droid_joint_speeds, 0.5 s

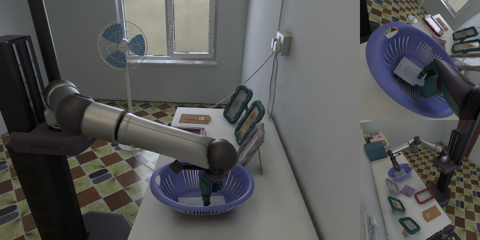R joints 51 79 64 54 -36 86 -109, 585 -202 60, 2 -11 -99, -20 97 -11, 8, tips 15 30 124, 15 63 126, 6 44 74, -10 40 66, -21 39 60. Torso joints 667. Camera 602 -779 617, -14 88 -45, 99 14 -2

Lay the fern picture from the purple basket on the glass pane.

[0.06, 0.13, 0.10, -0.05, 0.29, -0.19, 0.33, 0.92, -0.002, 0.000, 0.000, 0.000, 0.000, 0.000, 0.000, 0.000, 0.000, 0.000, 0.000, 0.000, 0.000, 0.000, 0.000, 0.000]
